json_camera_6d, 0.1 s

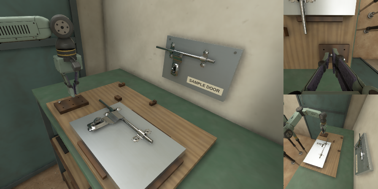R -281 -15 626, -6 87 49, -73 30 -62, 8. Camera 406, 6 -87 -49
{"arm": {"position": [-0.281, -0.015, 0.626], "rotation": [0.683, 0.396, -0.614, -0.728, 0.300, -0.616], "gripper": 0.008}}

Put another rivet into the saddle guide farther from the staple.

{"arm": {"position": [-0.230, -0.006, 0.600], "rotation": [0.682, 0.395, -0.616, -0.729, 0.299, -0.616], "gripper": 0.000}}
